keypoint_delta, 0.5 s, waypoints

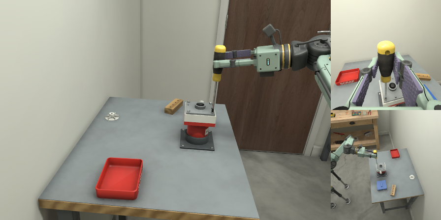R 164 192 729, -93 20 30, 30 1 95, 32. Base. Camera 473, 2 43 90, 100 -4 0

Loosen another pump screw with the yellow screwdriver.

R503501559514506418475506359 B500499500
